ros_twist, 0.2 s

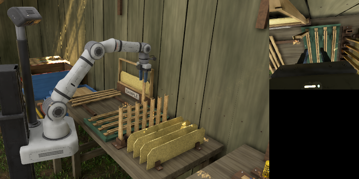R 665 177 258, 0 0 -100, 28 -96 0, 42. Base. Camera 65 -1247 748, 33 88 -34, 94 -34 3

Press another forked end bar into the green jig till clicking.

twist: {linear: {x: 0.033, y: -0.240, z: 0.008}, angular: {x: 0.00, y: 0.00, z: 0.00}}
gripper: {position: 0.042}
cmd_vel: {linear: {x: 0.000, y: 0.000}, angular: {z: 0.00}}
